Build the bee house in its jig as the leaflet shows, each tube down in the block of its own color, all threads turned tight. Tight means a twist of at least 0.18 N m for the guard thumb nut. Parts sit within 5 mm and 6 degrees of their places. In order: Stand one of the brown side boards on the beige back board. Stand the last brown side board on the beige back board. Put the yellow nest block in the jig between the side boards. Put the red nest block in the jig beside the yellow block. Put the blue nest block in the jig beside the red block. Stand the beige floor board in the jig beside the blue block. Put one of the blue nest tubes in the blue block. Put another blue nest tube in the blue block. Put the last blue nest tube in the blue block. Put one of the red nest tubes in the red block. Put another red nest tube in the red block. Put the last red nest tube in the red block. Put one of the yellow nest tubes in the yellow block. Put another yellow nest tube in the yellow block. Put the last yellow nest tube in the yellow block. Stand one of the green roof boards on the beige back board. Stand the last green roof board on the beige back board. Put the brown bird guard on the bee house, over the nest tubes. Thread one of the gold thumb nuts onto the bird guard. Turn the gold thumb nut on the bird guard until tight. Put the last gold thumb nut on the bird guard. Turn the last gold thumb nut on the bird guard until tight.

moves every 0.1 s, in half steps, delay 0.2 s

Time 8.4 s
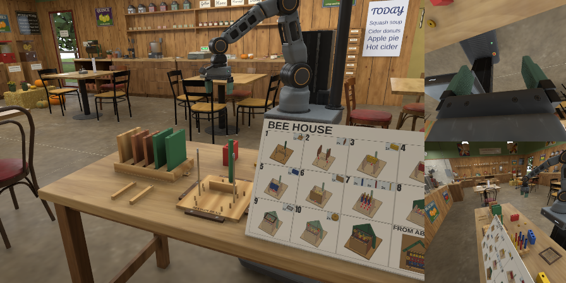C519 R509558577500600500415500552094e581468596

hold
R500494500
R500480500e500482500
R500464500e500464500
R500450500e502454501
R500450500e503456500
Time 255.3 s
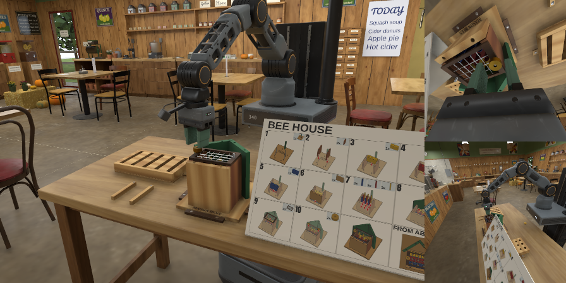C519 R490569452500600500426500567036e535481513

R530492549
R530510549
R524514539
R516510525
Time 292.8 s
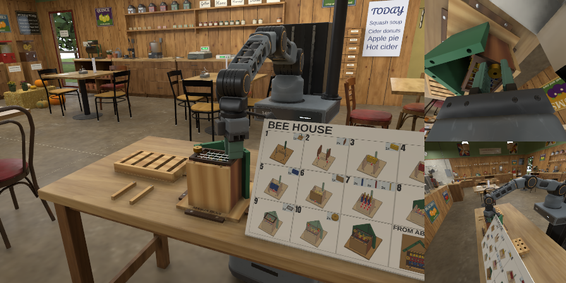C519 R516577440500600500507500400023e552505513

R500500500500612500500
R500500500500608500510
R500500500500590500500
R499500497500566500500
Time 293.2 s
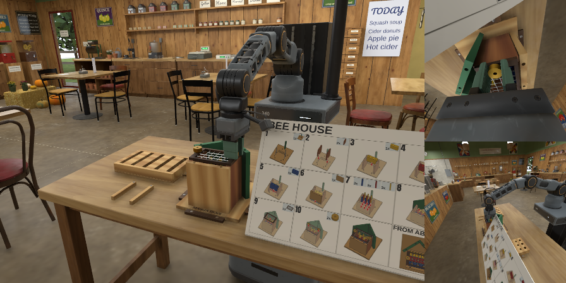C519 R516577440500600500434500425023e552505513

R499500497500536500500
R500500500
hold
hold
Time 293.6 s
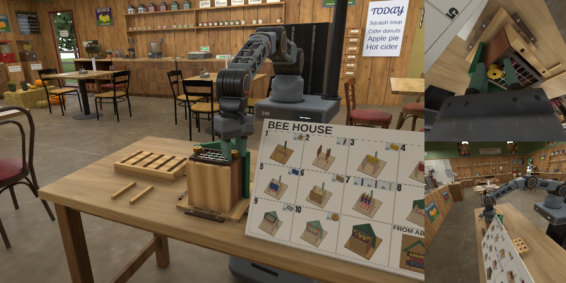C519 R516577440500600500410500457033e552506513

hold
hold
R500500500500478500500
R500500500500452500500
R500500500500422500500
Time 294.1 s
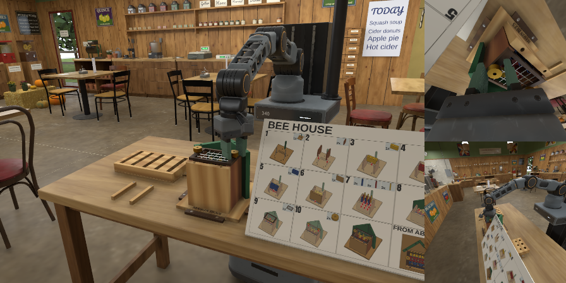C519 R516577440500600500412500453033e552506513

R500500500500402500500
R500500500500390500500
R500500500500388500500
R500500500500388500500
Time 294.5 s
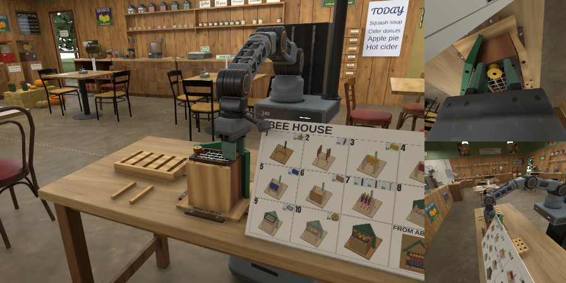C519 R516577440500600500449500414033e552506513

R500500500500392500483
R500500500500410500500
R500500500500434500500
R500498500500464500500
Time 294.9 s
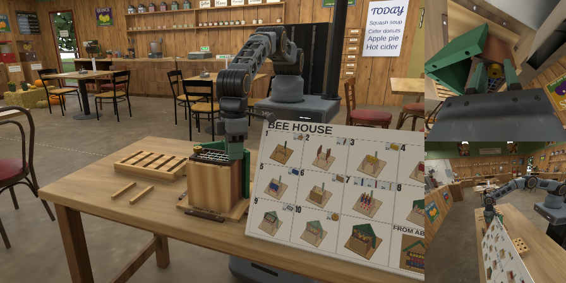C519 R516577440500600500530500405033e552506513

hold
hold
R500500500500500500500
R500500500500500500492
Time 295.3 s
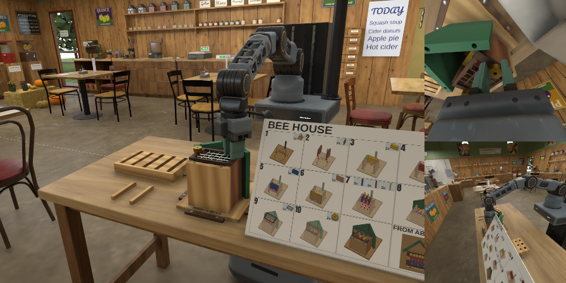C519 R516577440500600500545500411023e552505513

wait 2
R500500500500522500500
R500500500500548500500
R500500500500578500500
R500500500500598500500
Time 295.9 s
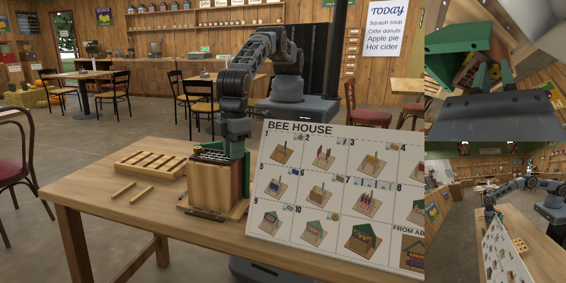C519 R516577440500600500536500407023e552506513

R500500500500608500500
R500500500500610500500
R500500500499612502500
R500500500499608502510
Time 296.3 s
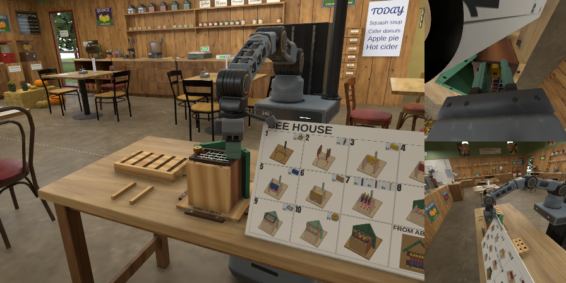C519 R516577440500600500468500405023e552505513

R500500500500590500500
R500500500500566500500
R500500500500536500500
hold
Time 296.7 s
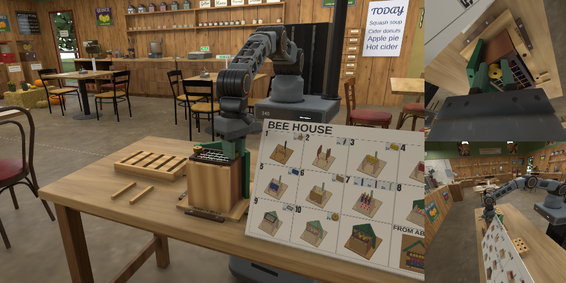C519 R516577440500600500414500448033e552505513

hold
hold
hold
hold
R500500500500478500500
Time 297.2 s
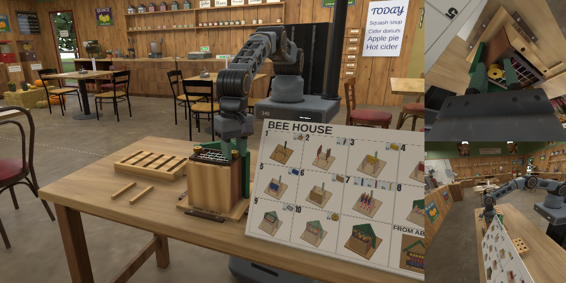C519 R516577440500600500410500457033e552505513

R500500500500452500500
R500500500500424500500
R500500500500402500500
R498500499500390500500
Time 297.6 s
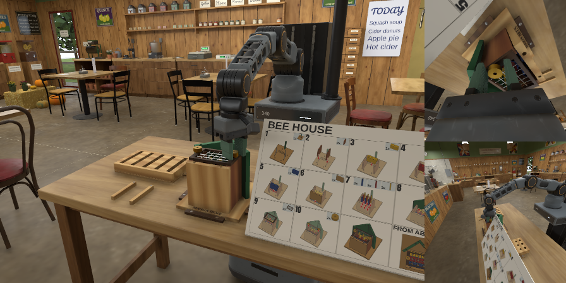C519 R516577440500600500427500432033e552505513

R498500499500388500500
R500500500500390500500
R502500501500392500483
R500498500500410500500
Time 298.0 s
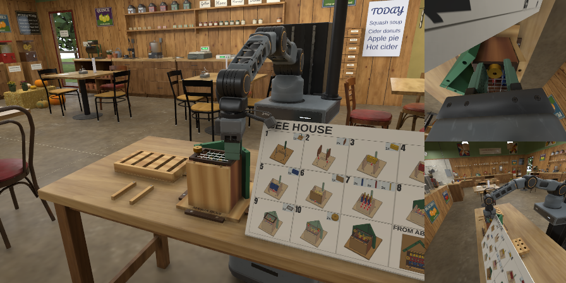C519 R516577440500600500487500401033e552506513

R500500500500434500500
R500500500500464500500
hold
hold
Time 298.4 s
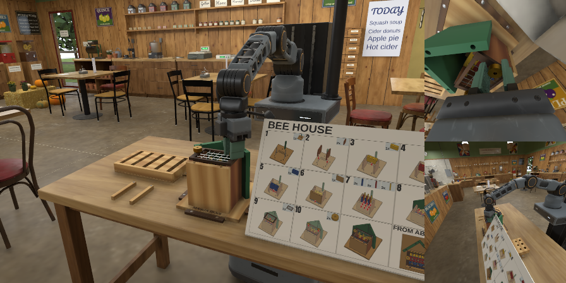C519 R516577440500600500544500410025e552505513

hold
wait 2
R500500500500522500500
R500500500500548500500
R500500500500578500500
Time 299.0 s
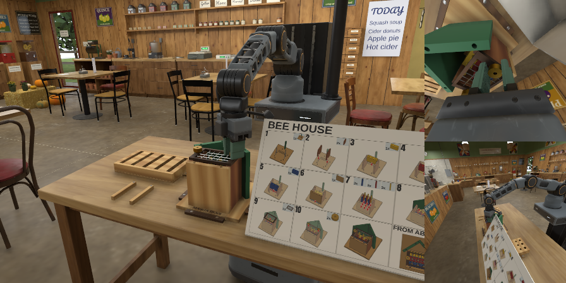C519 R516577440500600500541500409025e552505513

R500500500500598500500
R500500500500608500500
R500500500500612500500
R500500500498612499500
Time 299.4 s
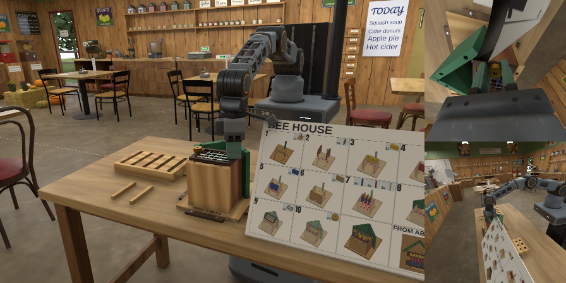C519 R516577440500600500477500403025e552505513

R500500500500608500510
R500500500500588500508
R498500499500566500500
R498500499500536500500
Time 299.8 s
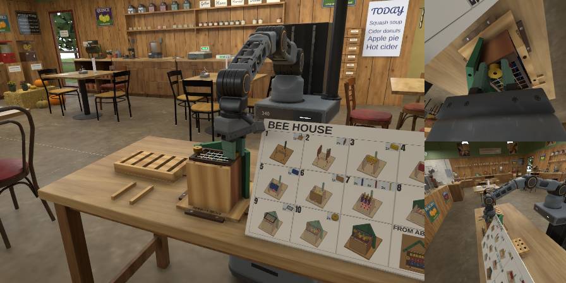C519 R516577440500600500421500438025e552505513

hold
R500502500500502500500
hold
hold
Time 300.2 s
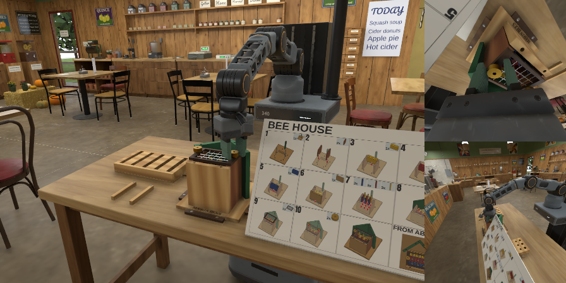C519 R516577440500600500409500458033e552506513

hold
R500500500500476500500
R500500500500452500500
R500500500500422500500
R500500500500402500500
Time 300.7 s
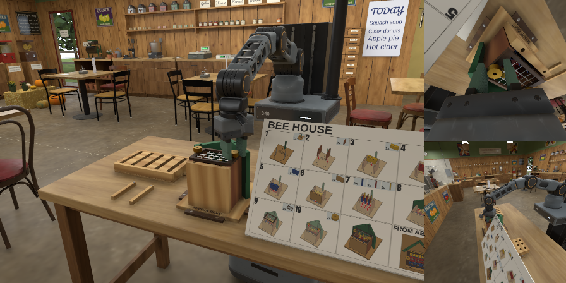C519 R516577440500600500412500453033e552506513

R500500500500390500500
R500500500500388500500
R500500500500390500500
R500498500500392500483
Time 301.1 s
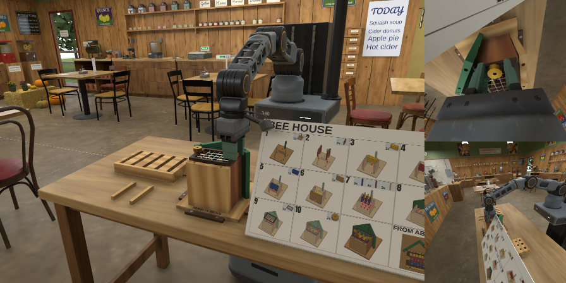C519 R516577440500600500468500405033e552506513

R500498500500410500500
R500500500500434500500
R500500500500464500500
hold
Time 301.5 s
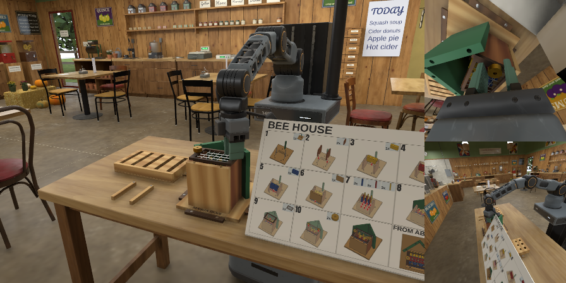C519 R516577440500600500536500407027e552505513

hold
hold
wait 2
R500500500500522500500
R500500500500548500500
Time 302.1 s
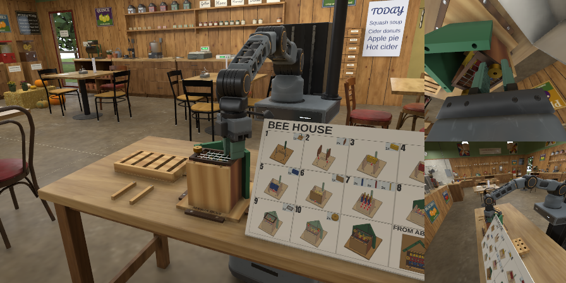C519 R516577440500600500546500411025e552505513

R500500500500578500500
R500500500500598500500
R500500500500608500500
R500500500500612500500
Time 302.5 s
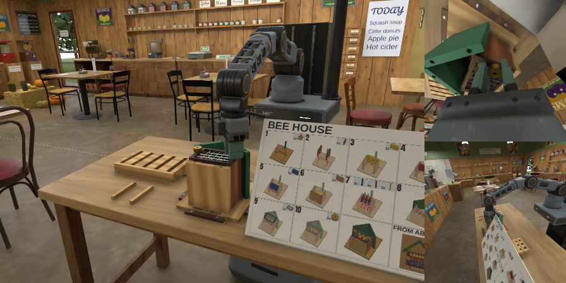C519 R516577440500600500507500400025e552505513

R500500500500612500500
R500500500500610500510
R500500500500590500508
R498500499500566500500
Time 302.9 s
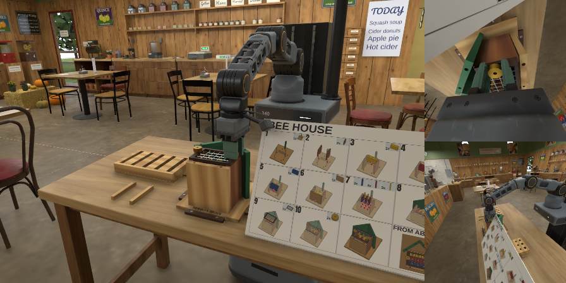C519 R516577440500600500434500425025e552505513

R500500500500536500500
hold
hold
hold
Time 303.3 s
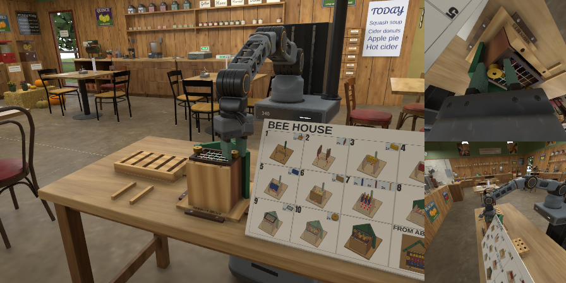C519 R516577440500600500409500458033e552505513

hold
hold
R500500500500478500500
R500500500500452500500
R500500500500424500500
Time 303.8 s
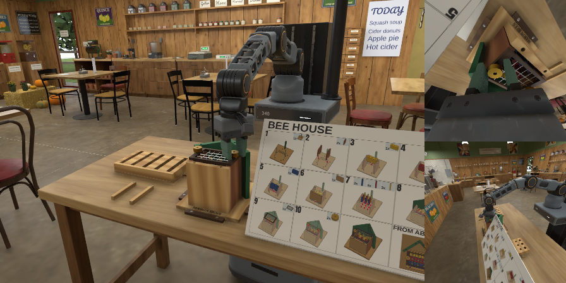C519 R516577440500600500412500452033e552505513

R500500500500402500500
R500500500500392500500
R500500500500390500500
R500500500500388500500
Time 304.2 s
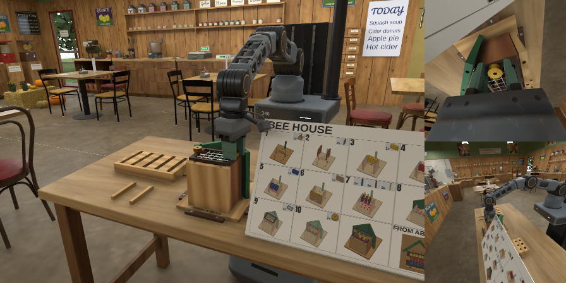C519 R516577440500600500458500409033e552505513

R500500500500392500483
R500500500500410500500
R500500500500434500500
R500500500500464500500
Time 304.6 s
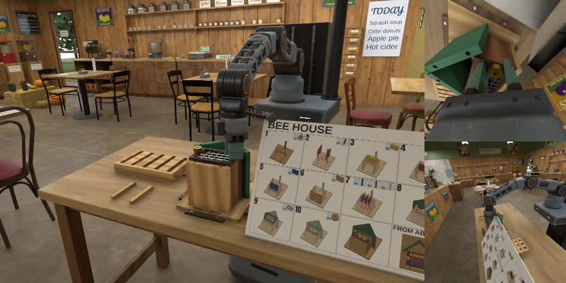C519 R516577440500600500530500405030e552505513

hold
hold
hold
hold
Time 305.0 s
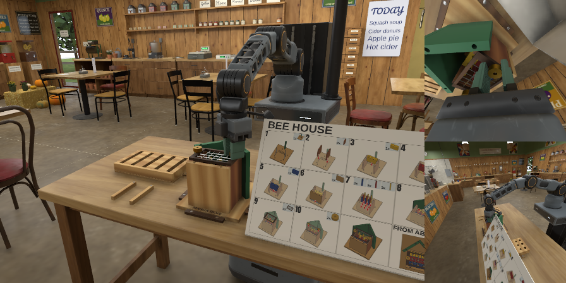C519 R516577440500600500545500411024e552505513

hold
R500500500500522500500
R500500500500548500500
R500500500500576500500
R500500500500598500500
R500500500500608500500
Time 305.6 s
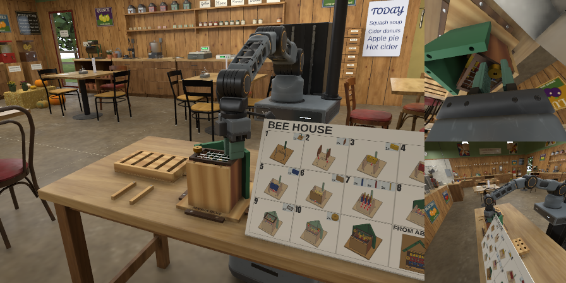C519 R516577440500600500524500403023e552505513

R500500500500610500500
R500500500500612500500
R498500499499608502510
R498500499499588502500
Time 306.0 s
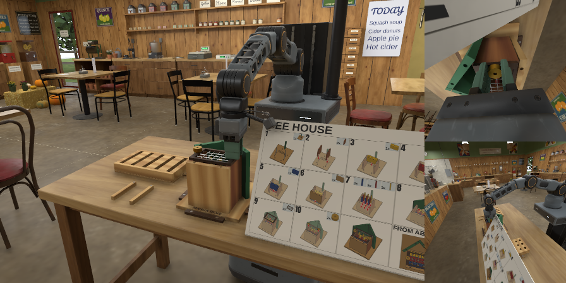C519 R516577440500600500450500414023e552505513

R498500499500564500500
R498500499500536500500
hold
hold
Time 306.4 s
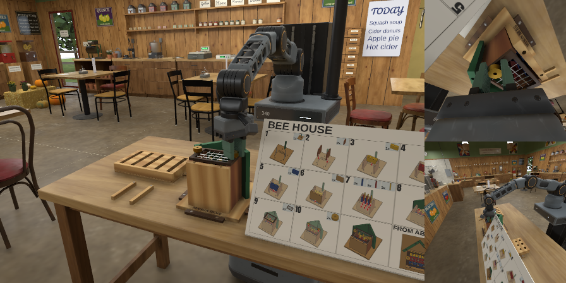C519 R516577440500600500411500455032e552506513

hold
hold
hold
R502500501500478500500
R500500500500452500500
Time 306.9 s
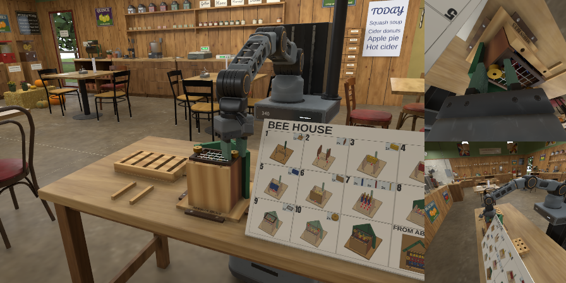C519 R516577440500600500410500457033e552506513

R500500500500422500500
R500500500500402500500
R500500500500392500500
R500500500500390500500
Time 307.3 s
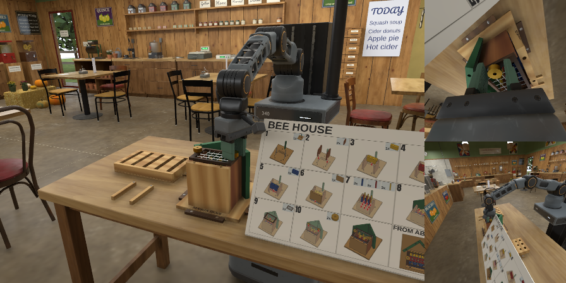C519 R516578440500600500441500419033e552505513

R500500500500390500500
R499500502500392500483
R500498500500410500500
R500500500500436500500
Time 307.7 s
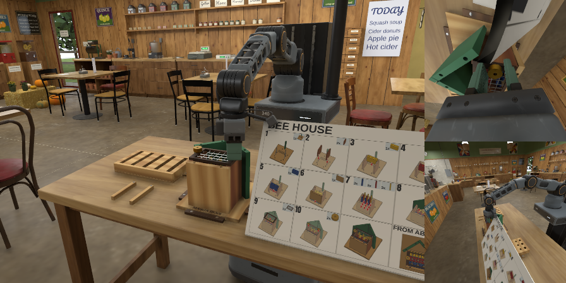C519 R516578440500600500507500400033e552505513

R500500500500464500500
hold
R500498500500498500500
hold
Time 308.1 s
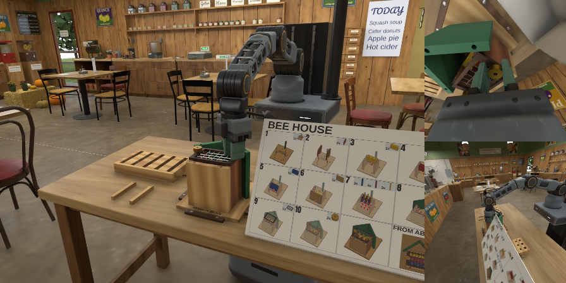C519 R516578440500600500545500411024e552505513

hold
R500498500500500500492
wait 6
R500496500500522500500
R500496500500548500500
R500496500500578500500
R500496500500598500500
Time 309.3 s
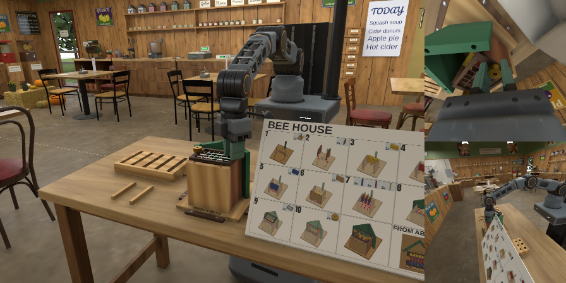C519 R516578440500600500541500409023e552505513

R500496500500610500500
R500498500500612500500
R498498499500612500500
R498498499500608500510
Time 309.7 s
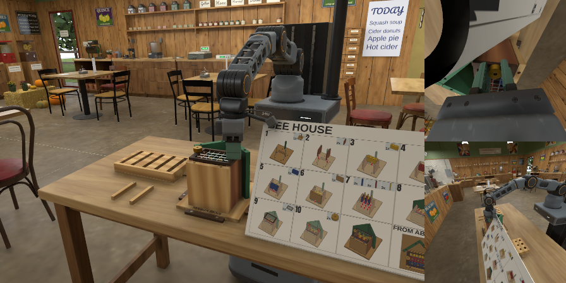C519 R516578440500600500477500403023e552505513

R500498500500588500500
R499496502499566502500
R501500503500536500500
hold
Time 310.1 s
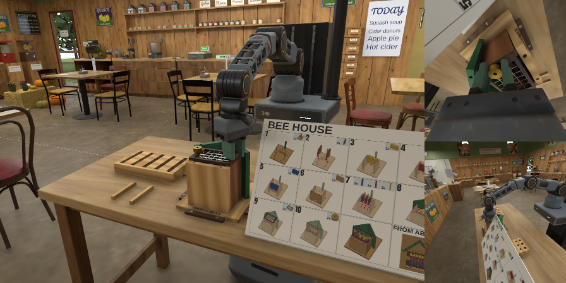C519 R516577440500600500415500448033e552505513

R500502500
R500500500500500500500
hold
R500500500
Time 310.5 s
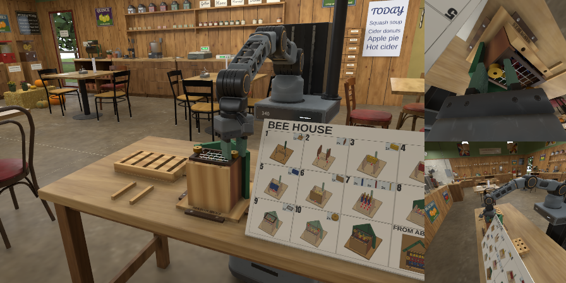C519 R516577440500600500409500458033e552505513

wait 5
R500502500
hold
hold
hold
R500500500500478500500
R500500500500452500500
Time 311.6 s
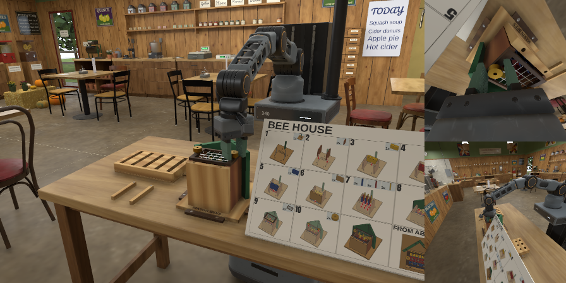C519 R516578440500600500409500457033e552505513

R500500500500422500500
R500500500500402500500
R500498500500392500500
R500500500500388500500
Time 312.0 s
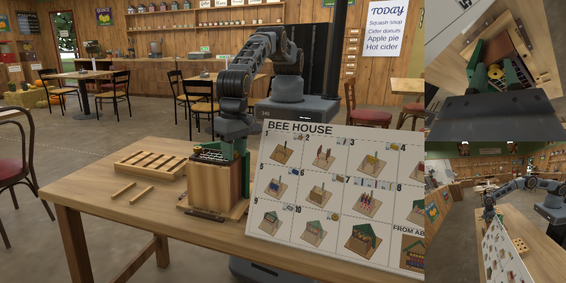C519 R516578440500600500427500432033e552506513

R500500500500388500500
R499500502500392500483
R499498502500412500500
R500500500500436500500
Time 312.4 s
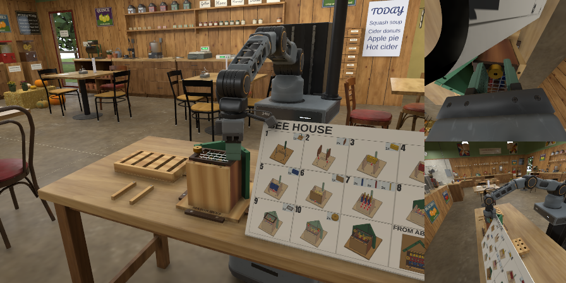C519 R516578440500600500507500400033e552505513

R500500500500464500500
R500500500500486500500
hold
hold
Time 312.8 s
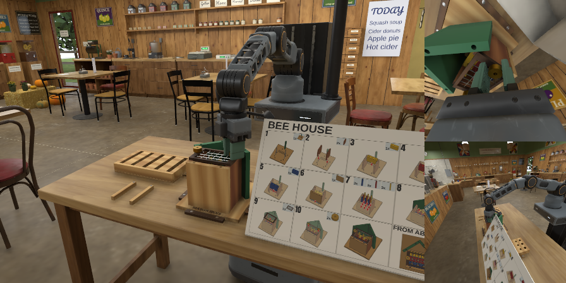C519 R516577440500600500545500411025e552505513

hold
hold
hold
hold
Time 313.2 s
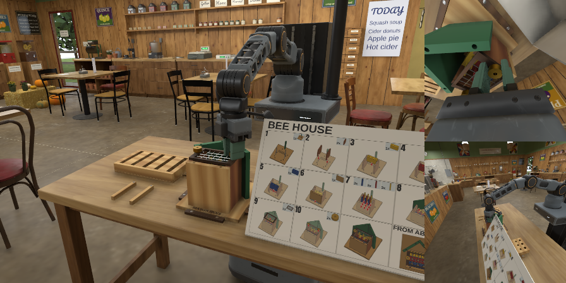C519 R516577440500600500546500411024e552505513

hold
hold
hold
hold
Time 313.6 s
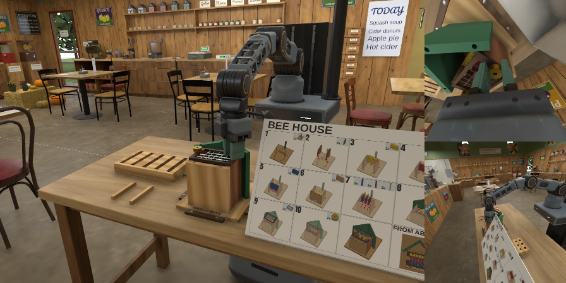C519 R516577440500600500546500411024e552505513

hold
hold
hold
hold
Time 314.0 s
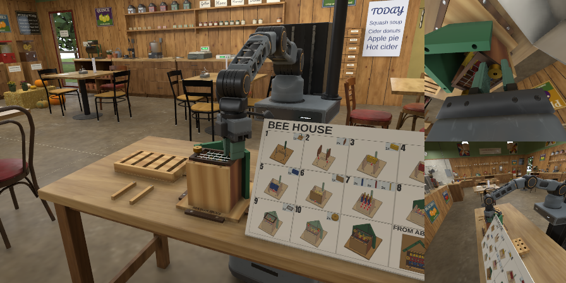C519 R516577440500600500546500411024e552505513

hold
hold
R499500502500524500500
R499500502500550500500
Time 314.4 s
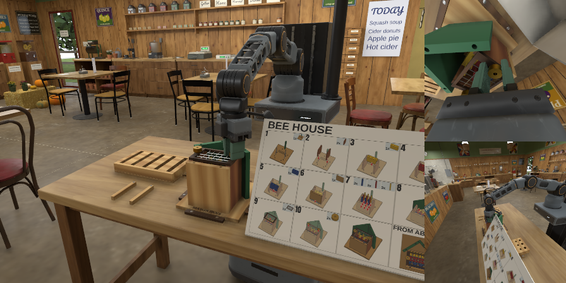C519 R516577440500600500546500411024e552505513

R499500502500578500500
R499500502500598500500
R499500502500610500500
R499500502500614500500
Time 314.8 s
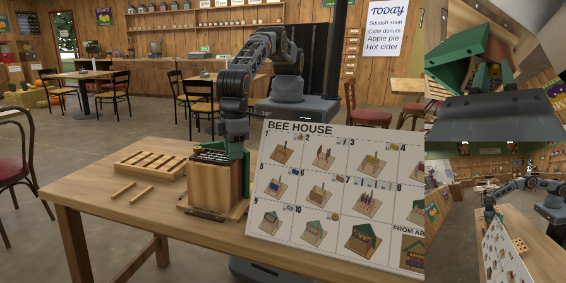C519 R516577440500600500507500400024e552505513

R500500500500614500500
R500500500500610500510
R500500500500590500509
R500500500500566500500
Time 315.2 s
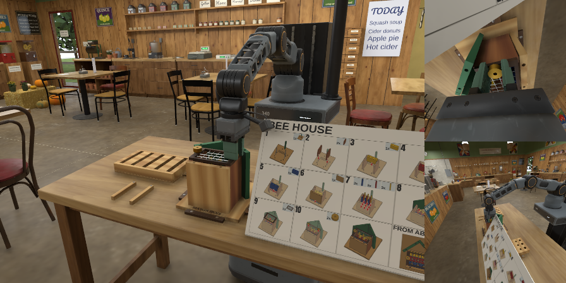C519 R516578440500600500441500420024e552506513

R499500502500536500500
hold
hold
hold
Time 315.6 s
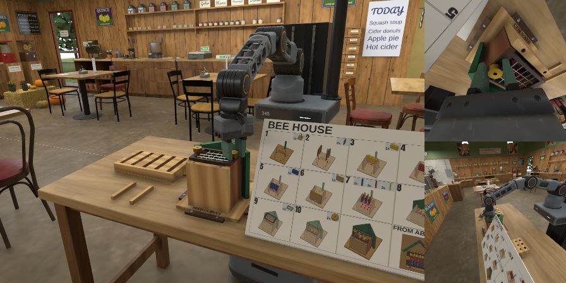C519 R516578440500600500409500458033e552505513

hold
hold
R500500500500478500500
R500500500500452500500
R500500500500422500500
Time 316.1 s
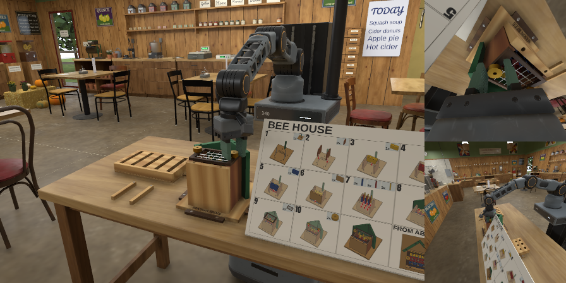C519 R516578440500600500410500457033e552505513

R500500500500402500500
R500500500500390500500
R500500500500388500500
R500500500500388500500
